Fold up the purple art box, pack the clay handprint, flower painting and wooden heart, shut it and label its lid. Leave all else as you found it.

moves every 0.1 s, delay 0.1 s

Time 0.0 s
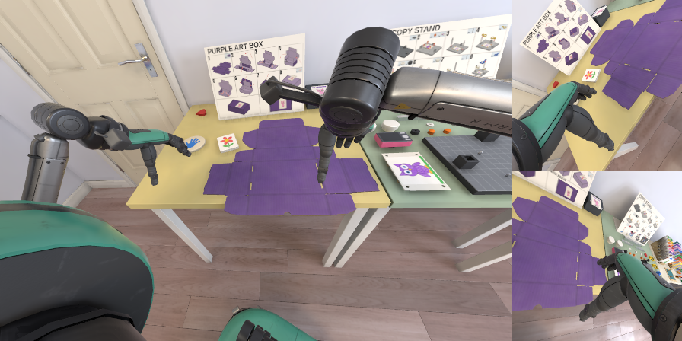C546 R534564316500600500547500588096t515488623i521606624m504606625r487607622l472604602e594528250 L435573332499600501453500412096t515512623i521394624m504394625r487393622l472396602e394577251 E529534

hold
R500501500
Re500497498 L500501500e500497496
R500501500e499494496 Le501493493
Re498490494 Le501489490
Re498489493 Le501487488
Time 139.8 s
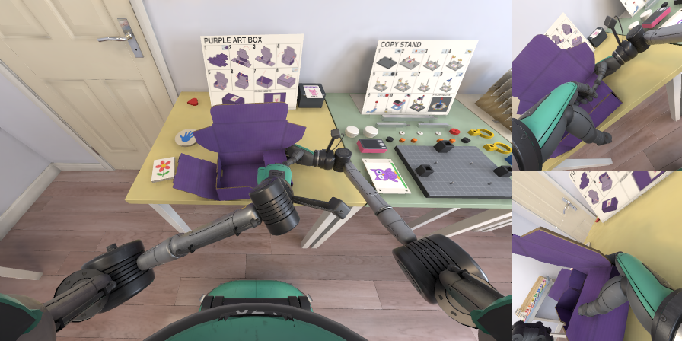C553 R517610346408509462464519592089t520495624i521597625m505599625r486618618l465618591e583587261 L519601308502599517486517402080t515501624i521406625m504405625r488405622l473406607e439593259 E500545

L524512513e517497508
L514513511
L505509505
hold
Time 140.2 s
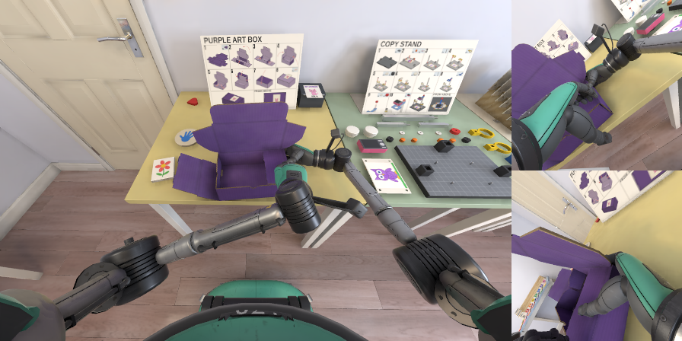C553 R517610346408509462464519592089t521494624i521597625m505599625r486618618l465618591e583587260 L526605312502599517486517403080t515501624i521406625m504405625r488405622l473406607e444592261 E500545

L500500500
hold
L500500501
L500503500
L500506500
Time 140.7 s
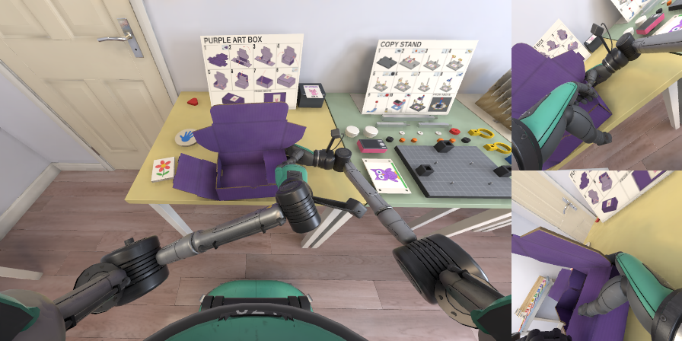C553 R517610346408509462464519592089t521494624i521597625m505599625r486618618l465618591e583587260 L526606312502599517486517403080t515501624i521406625m504405625r488405622l473406607e444592261 E500545

L500508500
L500508500
L500507500
L500509500
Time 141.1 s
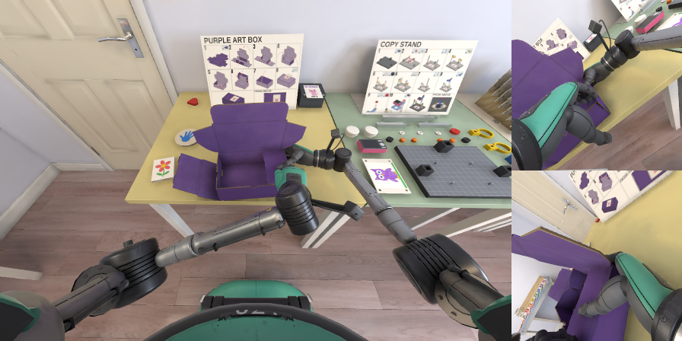C553 R517610346408509462464519592088t520495624i521597625m505599625r486618618l465618591e583587261 L526608312503598518486518403080t515501624i521406625m504405625r488405622l473406607e443593260 E500545

Lm500501501
hold
R500505500
hold
Lm501502502
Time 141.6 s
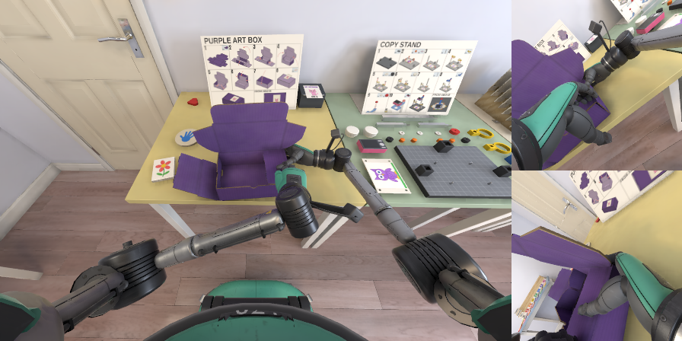C553 R517610346408509462464518592089t521495624i521597625m505599625r486618618l465618591e583587261 L527608312503598519486520403081t515501624i521406625m503405624r488405622l473406607e443593260 E500545

L499507501
R504503500
R517499502 Lm501502502
R533495504
R549494506 Lm500502503
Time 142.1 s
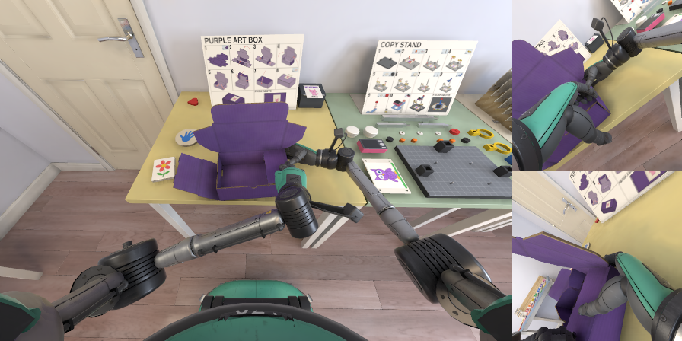C553 R523609347408509462464518592089t517495624i521597625m505599625r486618618l465618591e585586261 L527608312503598520486520403080t515501624i521406625m504405625r488405622l473406607e443593260 E500545

R553494506502499500500
R543491502506497499500
R529489498510494498500
R515493498508495498500 L499508500
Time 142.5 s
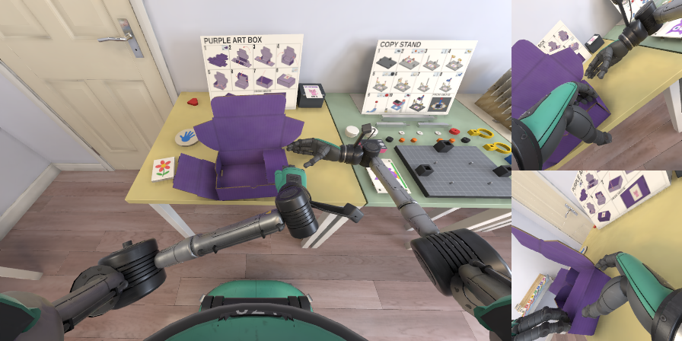C553 R541606347410514460461512591088t513494624i521596626m505599625r486618618l465618591e590582263 L526608312503598520486520403080t515501624i521406625m504406626r488405622l473406607e443593260 E500545

L499507500
R500501501500500500500
Lm501502501
hold
R502498500502499499500
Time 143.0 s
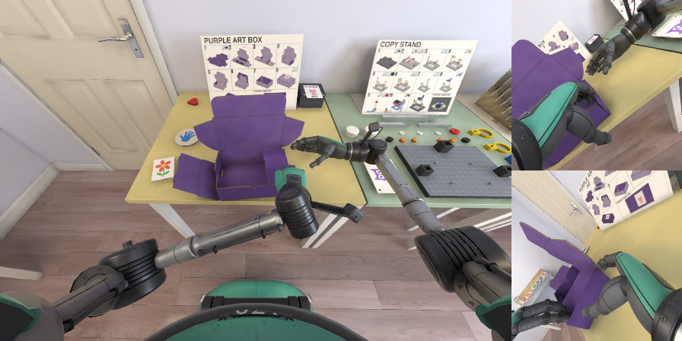C553 R542605347410515459460509591088t512494624i521596626m505599625r486618618l465618591e591581263 L526608312503598520486520403080t515501624i521406625m504405626r488405622l473406607e443593260 E500545

R507491496509495497500
R512485493514492496500
R514483492516491495500 Lm500502501
R514483492516491495500 Lm500502500
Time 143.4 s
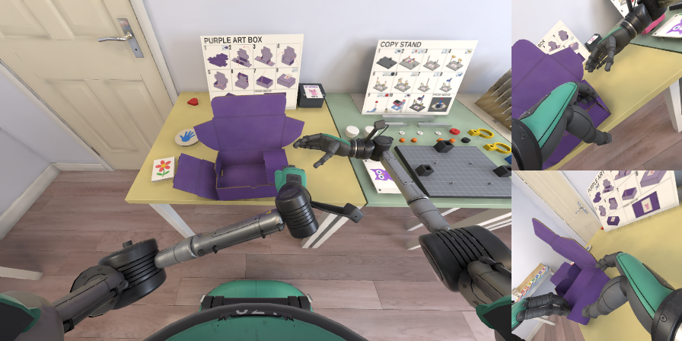C553 R545601345414525455453499588088t512494624i521596626m505599625r486618618l465618591e594579263 L526608312503598520486520403080t515501624i521406625m504405626r488405622l473406607e443593260 E500545

R513484492516491495500
R510488493514492496500
R506493496
R502498499502498499500
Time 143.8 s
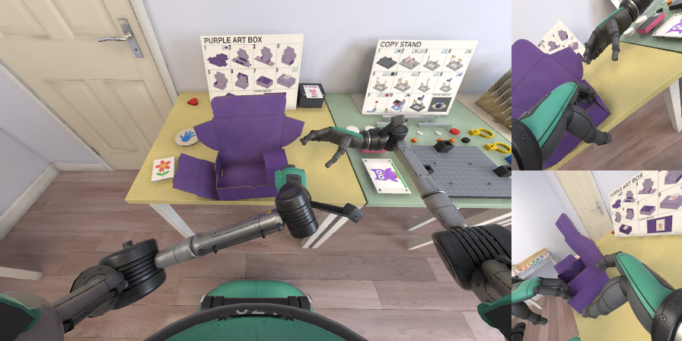C553 R550596341422541452442484580088t512494624i521596626m505599625r486618618l465618591e597577263 L526608312503598519486520403080t515501624i521406625m504405625r488405622l473406607e443593260 E500545

hold
hold
Lm500503502
hold
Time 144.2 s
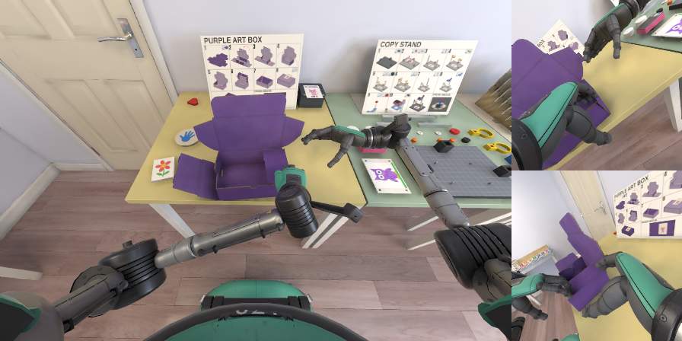C553 R551596341423541452442484580088t512494624i521596626m505599625r486618618l465618591e597577263 L526608312503598519486520403080t515501624i521406625m504405625r488405622l473406607e443593260 E500545

R500501502
hold
hold
hold
R497497498507497498500t503507501i500496500m499495500r501484504l506485512
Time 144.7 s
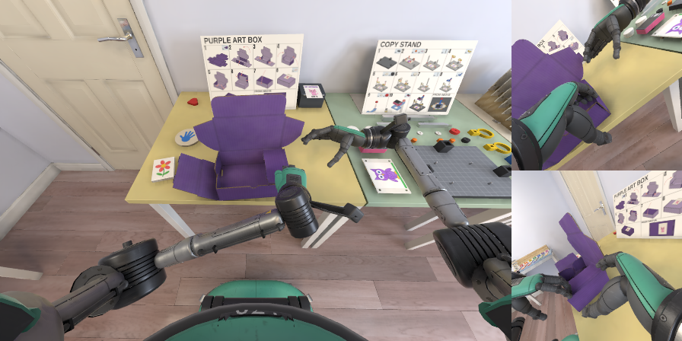C553 R551596341423541452442484580088t512494624i521596626m505599625r486618618l465618591e596577264 L526608312503598519486520403080t515501624i521406625m504405625r488405622l473406607e443593260 E500545

R495494495513493496500t503513501i500490500m499490500r501478504l507479515
R494492494516491495500t502514501i500489500m499488500r501479503l506480513
R494492494516490496500t501513500i500489500m500488500r500487501
R494492494517490496500t500502500i500499500m500499500r500488500l501493503
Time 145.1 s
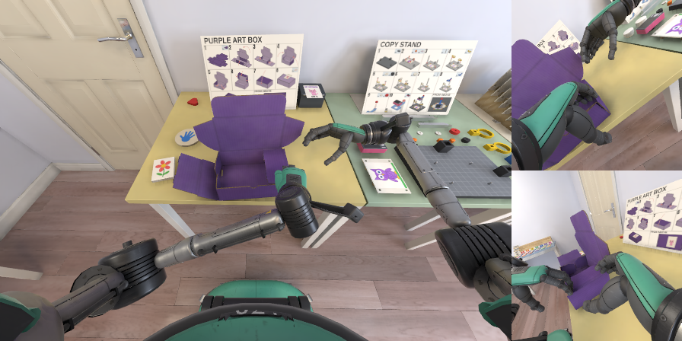C553 R549594339430554453433474570066t515507625i521586626m504588625r487596622l472598606e597576264 L526608312503598519486520403080t515501624i521406625m504405625r488405622l473406607e443593260 E500545

R494492494517491495500t500511500i500494500m500496500r500485500l501491503
R494491494516491495500t500504500i500498500r500499500l500498501
R493492494516491495500i500496500m500495500r500499500l500499500 Lm501503501
R490496495516491495500t500499500i500499500m500499500r500496500l500497501
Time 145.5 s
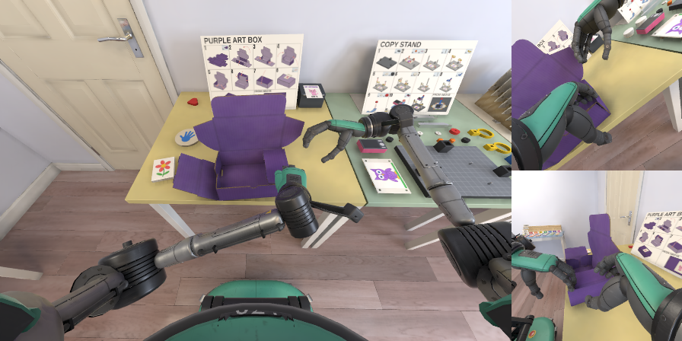C553 R546590336442571461421463550052t515515625i521581626m504583625r487588622l472592608e598575264 L526608312503598519486520403080t515501624i521406625m504405625r488405622l473406607e443593260 E500545

R486499497516491496500t500510499i500493500m500497500l500490501
R484501498516491496500t499500500i500499500r500499500l500495501e499499502
R483501498517491496500t500506499i500496499r500498500l500494500
R484501498517491495500t500495500i500502500
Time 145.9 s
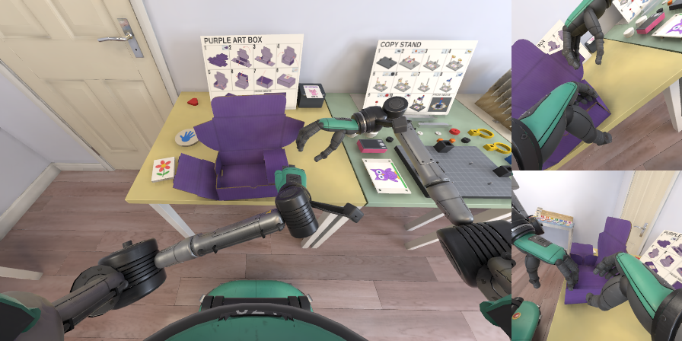C553 R540591335452583472413459529046t515518624i521578625m504580625r487583622l472584609e598575264 L526608312503598519486520403080t515501624i521406625m504406625r488405622l473406607e443593260 E500545

R483502498516491495500
R482506499516491495500
R479511498516491496500 Lm500503502
R474520496516491496500
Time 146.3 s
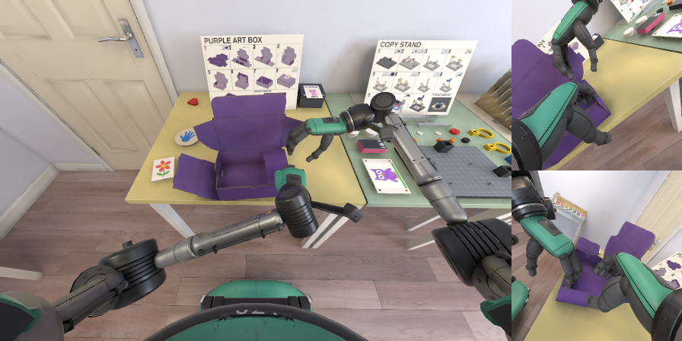C553 R533594335461591487408461508049t515515624i521579626m504580625r487580622l472582609e595577265 L526608312503598519486520403080t515501624i521406625m504405625r488405622l473406607e443593260 E500545

R472528496515492495500
R477530498510494494500 Lm500503501
R484528499504496492500
R490522502501498487500
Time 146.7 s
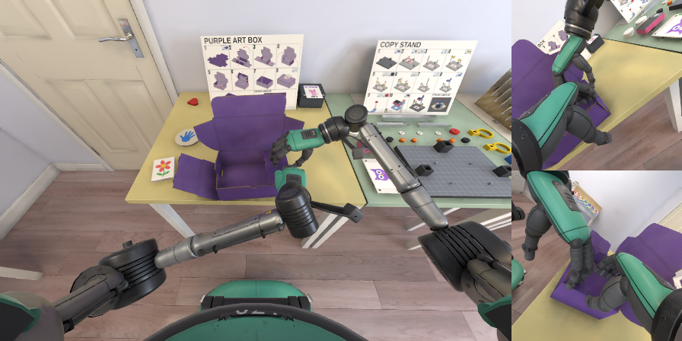C553 R523605334470595498405470493050t515514624i521579626m504580625r487580622l472582609e591580265 L526608312503598520486520403080t515501624i521406625m504405625r488405622l473406607e443593260 E500545

R493516503501499483500
R495516504502499481500
R495516505501499481500
R498507504501499488500m500500501 L500507501m501504501
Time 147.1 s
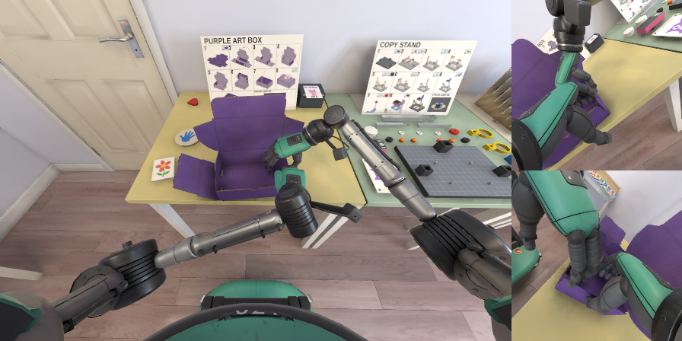C553 R522611335495600499401495491052t515513624i521579626m504580625r487580622l472582609e589577270 L526608312503598519486519403080t515501624i521406625m504406625r488405622l473406607e443593260 E500545

R500503502t500503500
R501501501500500499500t499503500
Rt499503500
Rt499503500
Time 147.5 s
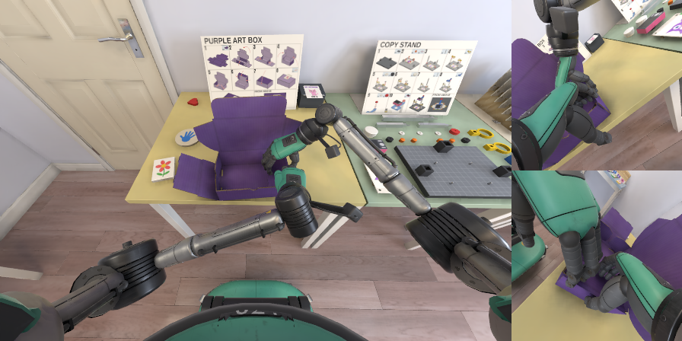C553 R522612335499600500400499490051t516513624i521579626m504580626r487580622l472582609e588576271 L526608312503598519486520403080t515501624i521406625m504406625r488405622l473406607e443593260 E500545

Rt499501500i500497500m500497500r500497500l500497500
R501504501i500495500m500495500r500495500l500495500
R502507501500499500500t499500500i500495500r500495500
R503509501500499499500t500501500i500499500m500499500r500495500l500495500 Lm501502501
R503509501500499499500t501508499i500497499m500499499 L500506500
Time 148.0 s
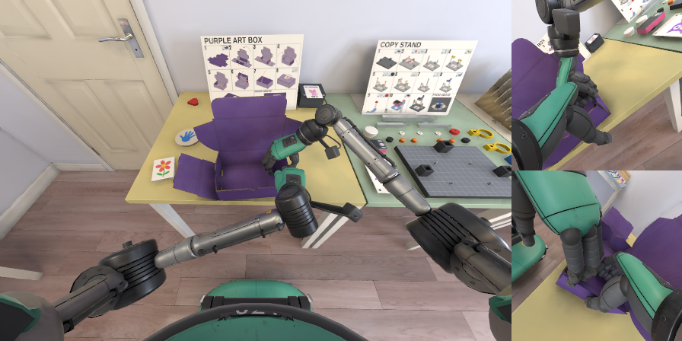C553 R522613336499600500401499489048t515513624i521576626m504577626r487576622l472577609e588577271 L526608312503598519486520403080t515501624i521406625m504406625r488405622l473406607e443593260 E500545

R503508501500498499500 L500503500
R503508501t500508499i500496499m500498499r500497500l500498500 L500499500
R503507502500499500500i500496500m500497500r500497500l500498500 L500496500
R504507501500499500500i500496500l500498500 L501494500m501502500
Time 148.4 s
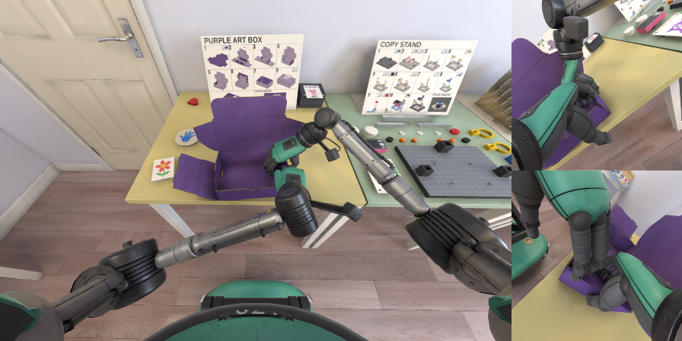C553 R523616336500600500401500488040t516520624i521574625m504576625r487572622l472574609e588577271 L526608312502598518486518403080t515501624i521406625m504407626r488405622l473406607e443593260 E500545

R504505501t500503500i500496500m500498500r500498500l500498500 L500494500m500499500
R504505500500498500500t500504500i500496500m500498500r500497500l500497500 Lm500498499
R504505500m500498500
R504505500t500503500i500496500m500497500r500497500l500497500
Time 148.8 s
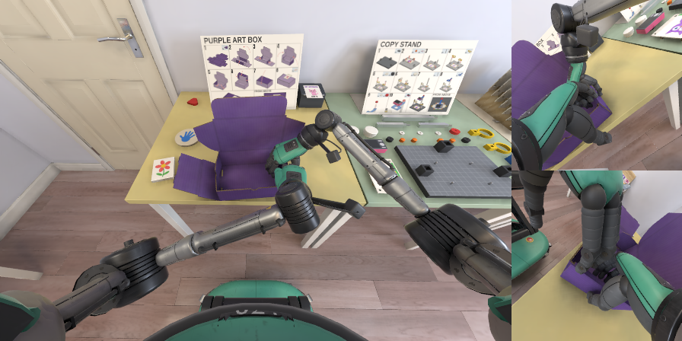C553 R525618336500600500401500485033t515524624i521571625m504573625r488569622l472571609e588577270 L526606312502599517486517403080t515501624i521406625m504407626r488405622l473406607e444592260 E500545

R503504501500499500500t500503500
R503503501t500504500i500496500m500497500r500498500l500498500
R502502500500499500500t500505499i500495499m500497500r500498500l500498500
R503502500500499499500t500506499i500494499m500497500r500497500l500497500
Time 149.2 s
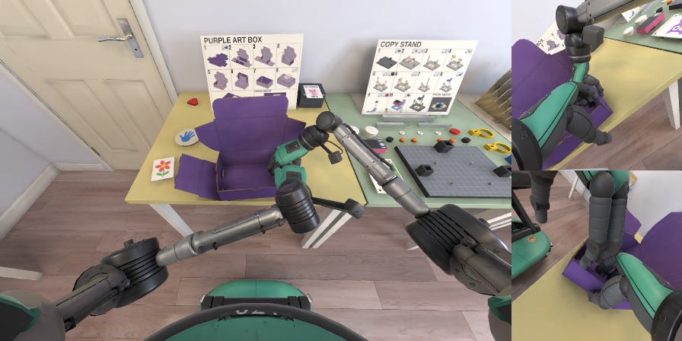C553 R526620336499600500401499484028t515527624i521569625m504570625r488566622l472568609e588577270 L526606312502599517486517403080t515501624i521406625m505406625r488405622l473406607e444592260 E500545

R502502500t500507499i500493499m500497500r500497500
Rt501507499i500493499m500497500l500498500
Rt501508498i500492498m500497499r500498500l500498500
Rt501510497i499491498m500496499r500497499l501497500
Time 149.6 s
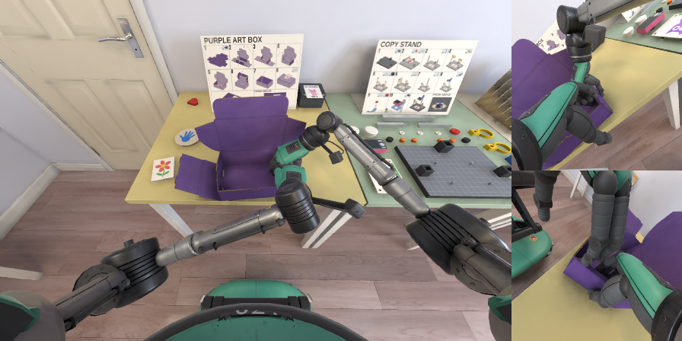C553 R527620336500600500401500484022t515530623i521566625m504567625r487564622l472565609e588577270 L526606312502599517486517403080t515501624i521406625m505406625r488405622l473406607e444592260 E500545

Rt501512497i499490498
Rt501512497r500497499
Rt501514496i500489497m500497499l500499500
Rt501516495i500488497m500496499
Rt501517495l500499500
Rt501518494i500487496m500496499
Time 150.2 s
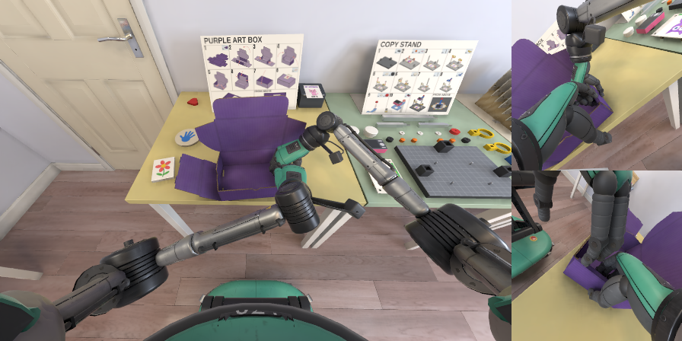C553 R527620336500600500401500483020t515530623i521565625m504565625r487563622l473562609e588577270 L526606312502599517486517403080t515501624i521406625m505406625r488405622l473406607e444592260 E500545

Rt502519494i499486496m500495499r501497499
Rt502520494i499485496l500499500
Rt502521493
Rt502523492i500484495m500494498r500497499l500499500
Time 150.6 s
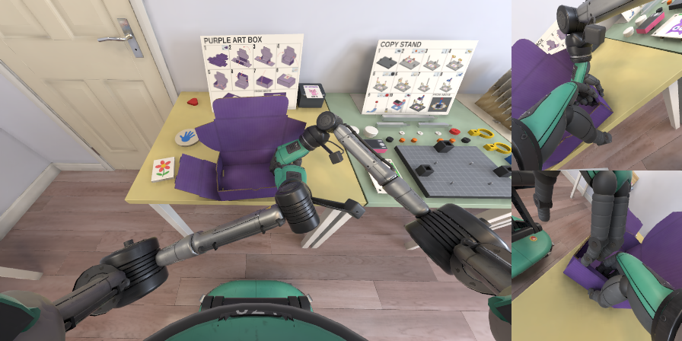C553 R527620336500600500401500483018t515531624i521564625m504564625r488562621l473561609e588577270 L526606312502599517486517403080t515501624i521406625m504406625r488405622l473406607e444592260 E500545

Rt502524491l500499500
Rt502525490i499483494m500494498l500499500
Rt502526490i499483494l500499500
hold
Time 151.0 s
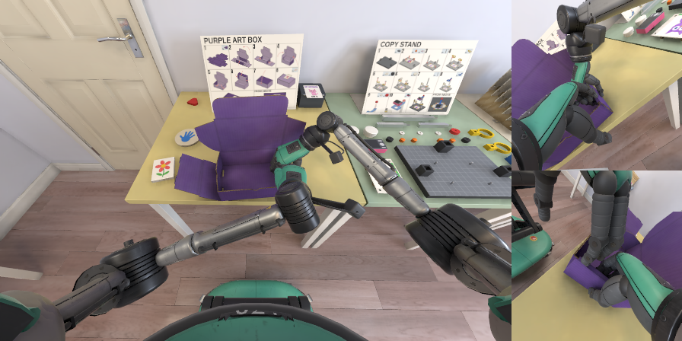C553 R527620336500600500401500484014t515533623i521562625m504562624r488561621l473560609e588577270 L526606312502599517486517403080t515501624i521406625m504406625r488405622l473406607e444592260 E500545

Rt503526489i500483494m501494498r500497499l500499500
Rt504526489i499482494m501493498l500498500
hold
Ri498482493m500494498l500498500
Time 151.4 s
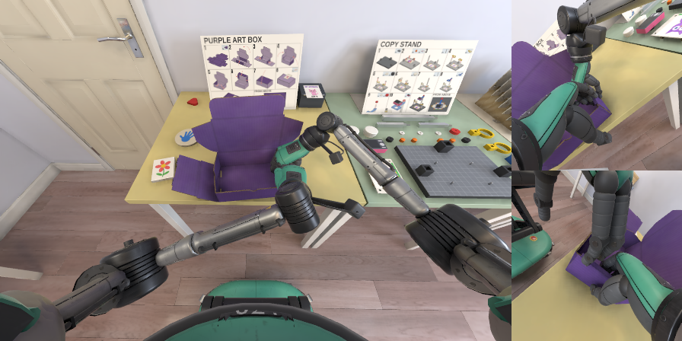C553 R527620336500600500401500484004t515540621i522559624m504559624r488559620l472559609e588577270 L526606312502599517486517403080t515501624i521406625m504406625r488405622l473406607e444592260 E500545

hold
Rt504523490i499481493m500493498l500498500
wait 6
R501500499
hold
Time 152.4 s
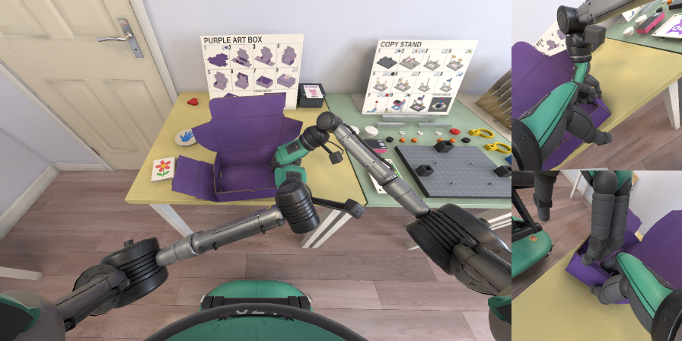C553 R527620336500600500401500484004t515539622i522558625m504558625r488558620l472556609e588577270 L526606312502599517486517403080t515501624i521406625m505406625r488405622l473406607e444592260 E500545

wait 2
L500501500
L500504500
L500507499
L500508499
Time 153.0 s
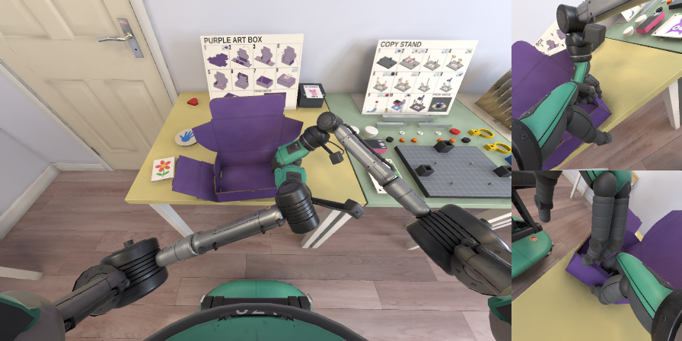C553 R527620336500600500401500484004t515539622i522558625m504558625r488558620l472556609e588577270 L526607312502599517486517403080t515501624i521406625m505406625r488405622l473406607e444593260 E500545

Ri498481491r500499500l500499500 L500509500
L500510500m500501501
hold
L500508500m500501502
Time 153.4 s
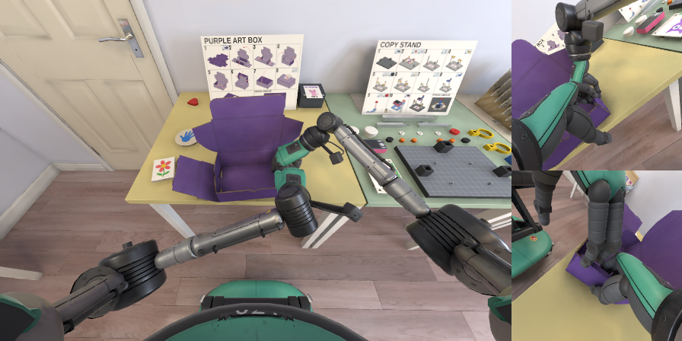C553 R527620336500600500401500484004t514539622i519558625m504558625r488558620l472556609e588577271 L526608312503598519486519403081t515501624i521406625m504405624r488405622l473406607e443593260 E500545

hold
Lm500501503
hold
Lm501502503
hold
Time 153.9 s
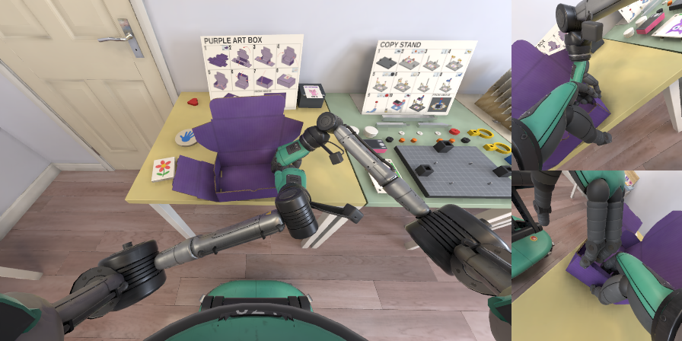C553 R527620336500600500401500483004t514539622i519557625m504558625r488558620l472556609e588577271 L527608312503598520486520403080t515501624i521406625m503405625r488405622l473406607e443593260 E500545

Rt505520492i501484494m500495498
Rt505515495i501487496m500496499
Rt504511496i501489496m500497499r500500501
Rt504509497i499490496m500498499r500501501
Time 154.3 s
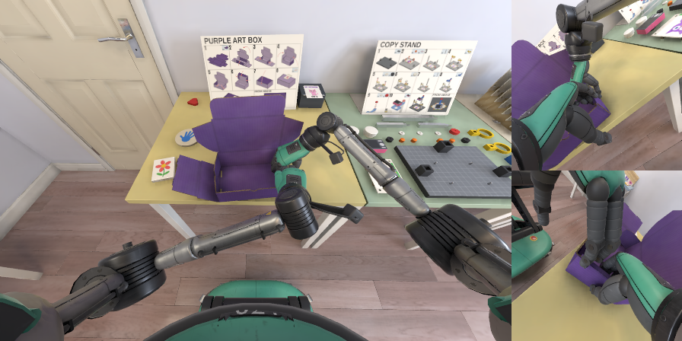C553 R527620336500600500401500484005t515538623i521558626m504558625r488558621l472556609e588577271 L527608312503598520486520403080t515501624i521406625m504405625r488405622l473406607e443593260 E500545

Rt503508498i499491496 L499508501
Rt503507498m500499499r500499500
Rt503506498i500492497r500499500
Rt503506498
hold
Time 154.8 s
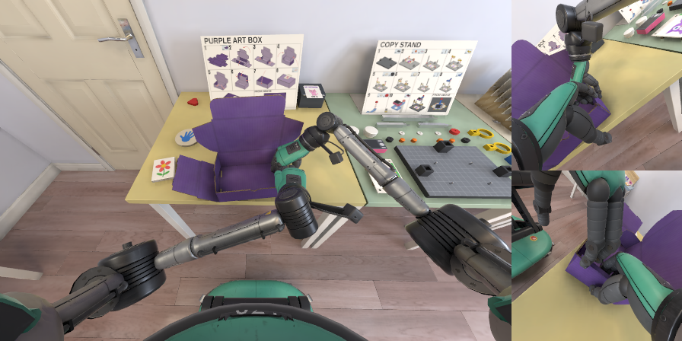C553 R527620336500600500401500484006t515537623i521558625m504558625r488557621l472556609e588577271 L526608312503598520486520403080t515501624i521406625m504406625r488405622l473406607e443593260 E500545

Rt502505499m500499500 Lm501501502
hold
Ri499493498 L500509501
Rt502506498i499492497l500499500 L500511501
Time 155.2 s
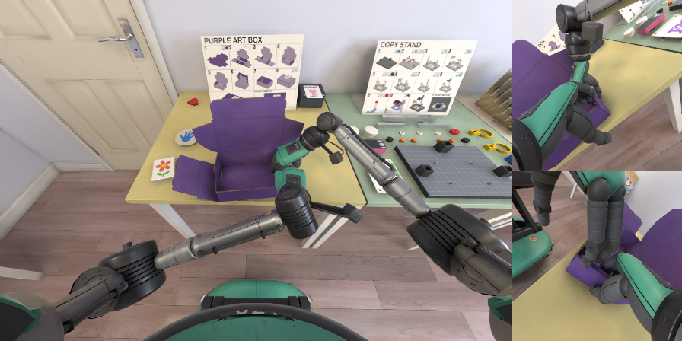C553 R527620336500600500401500484006t515537624i521558625m504558625r488557621l472556609e588577271 L526608312503598520486520403080t515501624i521406625m504406625r488405622l473406607e443593260 E500545

L500513500
Rl500499500 L499514500
hold
L499514501
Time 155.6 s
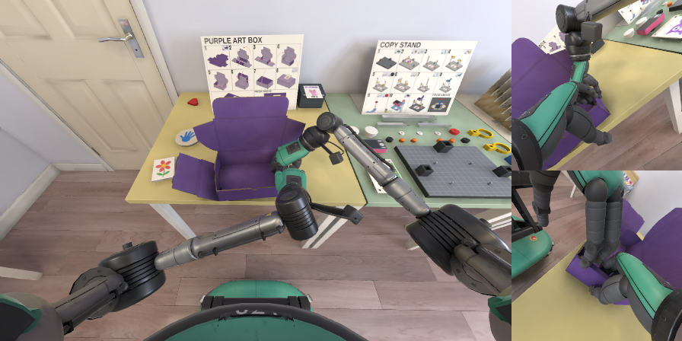C553 R527620336500600500401500484006t515537623i521557625m504558625r488557621l472555609e588577271 L527608312503598521486521403081t515501624i521406625m505405625r488405622l473406607e443593259 E500545

hold
L499515501
Lm500503502
hold
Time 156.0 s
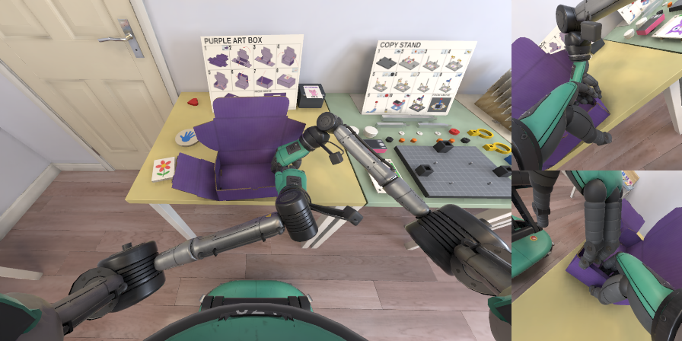C553 R527620336500600500401500484006t515537623i521557625m504558625r488557621l472555609e588577271 L527609312503598522486522403081t515501624i521406625m505404625r488405622l473406607e443593259 E500545

L498515502
hold
L499516501m500503503
hold
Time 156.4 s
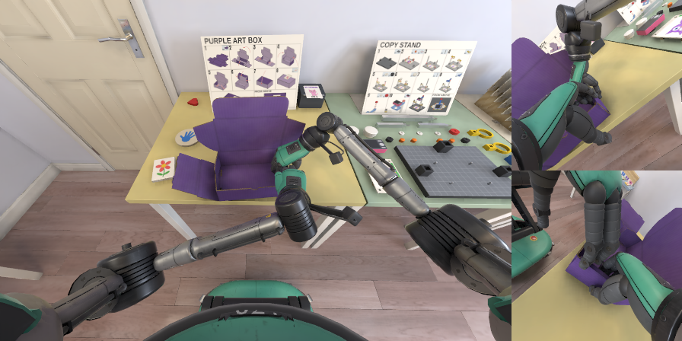C553 R527620336500600500401500484006t515537623i521557625m504558625r488557621l472555609e588577271 L527609312503597522486522404080t515501624i521406625m504405624r488405622l473406607e443593259 E500545

hold
hold
Rt502510497i500491497m500498499r500499500 L498502500t500496500i500506500m500507502r500504500l500505502
Rt503520493i499486495m501495498r500498499 L496489499t500490500i500512500m500511501r500509500l500510502
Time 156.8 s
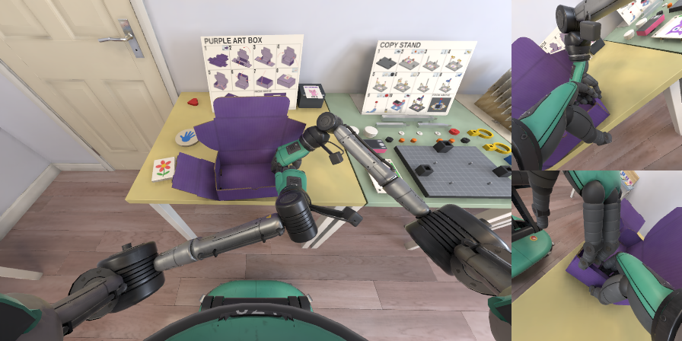C553 R527620336500600500401500484006t515536623i521557625m504558625r488557621l472555609e588577271 L527609312503597522486522404081t515501624i521406625m504404625r488406622l473406607e443593259 E500545

Rt504527488i499481492m501493497r500497499 L488480501496504500500t500489500i500513500r500511500l500511501
Rt504527488l501498499 L477475505500508498500t500489500i500506500m500510499r500511500l500504500
Ri500480491m500493497 L464481516503513497500t500497500i500504501r500504500l499502500
L455488525505516496500t500497500i500502500m500505500r500504500e437485498
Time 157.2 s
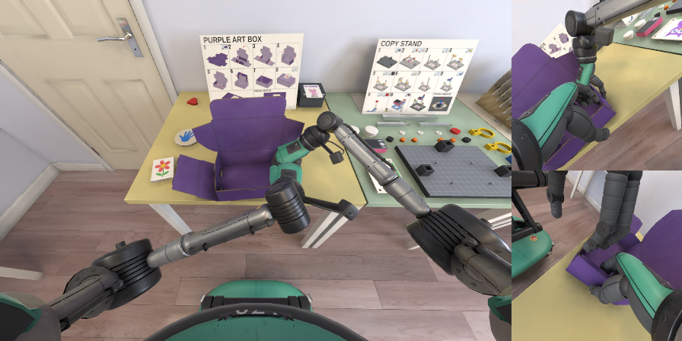C553 R527620336500600500401500483004t516538623i520557625m505557625r487556621l472554609e588577270 L520601313505598519478520404056t515489625i521418625m504417625r488418622l473416609e433591260 E500545

Rl500499500 L451492528505517495500t500501500i500501500m500501500l500502500e430479493
Rt501528487 L449493525506516495500t500492499i500504499m500502499e430472487
L447494516506517495500t500499500i500501500m500501500
L444495507506517495500t500496500i500503500m500502500
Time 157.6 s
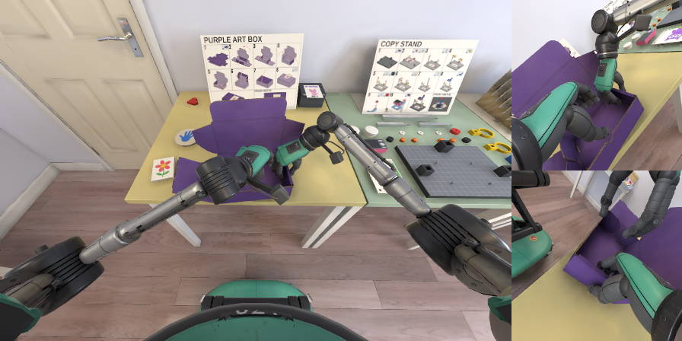C553 R527620336500600500401500484004t519537624i528555625m504556624r488555621l473554609e588577270 L500597323517595525458530414050t515486624i521421625m504421625r488420622l473418609e404580254 E500545

L442496502506518495500t500501500i500499500m500500501
Rt499528487i492481491m500495498r501498499l500498499 L445497501506517495500i500499500
L456497502504513496500m500499500
L469498502503509497500
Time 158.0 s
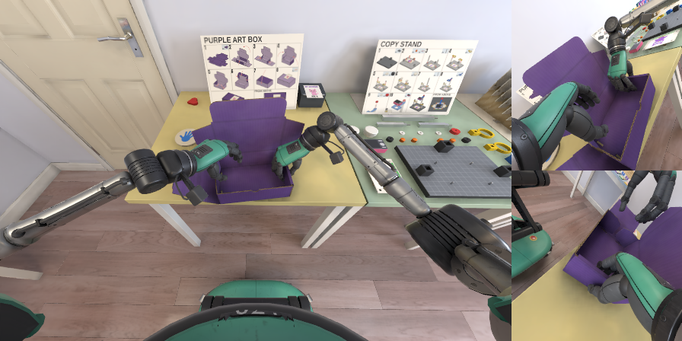C553 R527620336500600500401500484004t517538624i521557625m504556625r488555621l473554609e588577270 L477595325529592527440540430049t515485624i521421625m504421626r488420622l473418609e381556242 E500545

L477499502502508498500e486464494
R500500500i504481492m501494497 L478500501501507498500e490470495
L476499501502507498500e492477492
Ri502480491 L475502498502506498500e494485488
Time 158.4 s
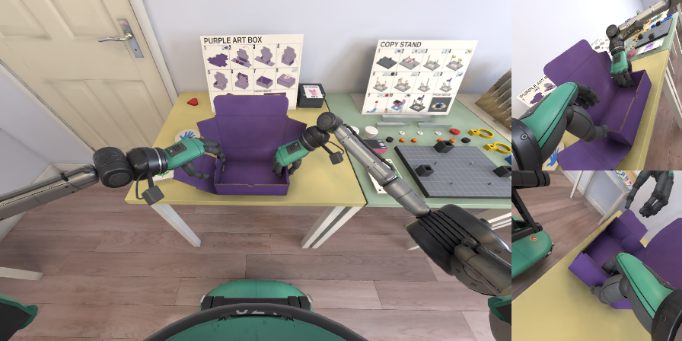C553 R527620336500600500401500484003t515538623i518557625m504556625r488554620l473552608e588577270 L468594325534590527435543438050t515486624i521421625m504421625r488420622l473418609e377546240 E500545

Ri497479490 L475503497502506498500e496490487
L475505495501506498500e497493487
L475505495502506498500e497493488
Ri501480492m500495498 L478504496502505498500e498493492
